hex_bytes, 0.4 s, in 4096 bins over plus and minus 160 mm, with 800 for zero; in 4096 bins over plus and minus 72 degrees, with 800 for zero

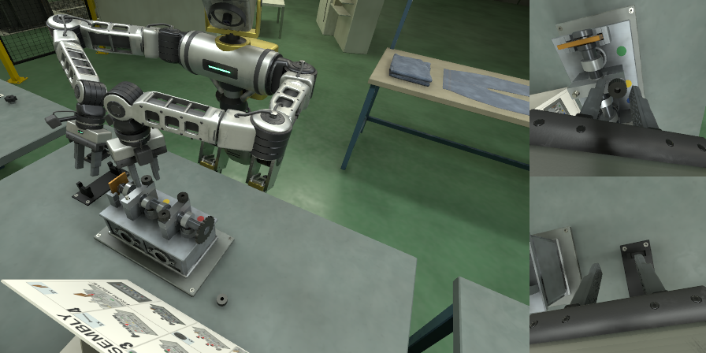R -452 558 592, -18 91 -38, -90 0 44, 49. L -250 497 505, 0 100 1, 79 -1 62, 36. Base. Camera 681, 6 68 73, 100 -9 0

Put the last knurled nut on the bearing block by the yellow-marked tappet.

8008008008008008008DD5018266098AC7FA59EA59800800800
